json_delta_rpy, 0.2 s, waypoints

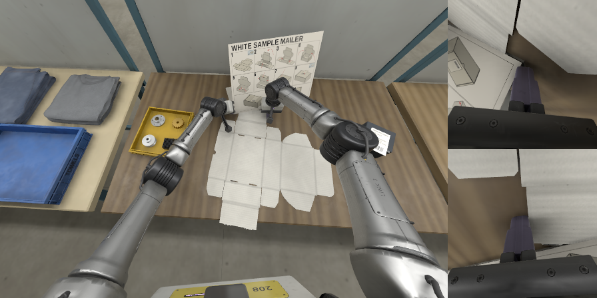R 675 -268 13, -1 -7 -100, 14 99 -7, 0. L 709 -75 27, 45 -52 -73, 17 85 -50, 0. Base. Head -4 66. Camera 220 -5 643, 41 -3 -91, -7 -100 0

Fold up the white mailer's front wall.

{"right": {"position": {"x": -1.7, "y": 10.7, "z": 0.0}, "rotation": {"roll": 1.2, "pitch": -0.2, "yaw": 0.9}}, "left": {"position": {"x": -2.6, "y": -4.8, "z": -2.0}, "rotation": {"roll": -0.4, "pitch": 0.1, "yaw": -0.4}}, "base": {"forward": 0.0, "left": 0.1, "turn_left": 0.0}}
